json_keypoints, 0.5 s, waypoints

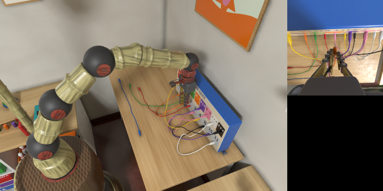R 744 -45 172, 2 0 -100, -17 -99 0, 11. Camera 242 -584 989, 29 62 -72, 88 -48 -6
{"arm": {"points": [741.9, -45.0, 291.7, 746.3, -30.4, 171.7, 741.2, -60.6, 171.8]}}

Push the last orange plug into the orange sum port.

{"arm": {"points": [764.2, -49.4, 283.1, 769.2, -40.1, 163.2, 765.7, -59.9, 163.2]}}
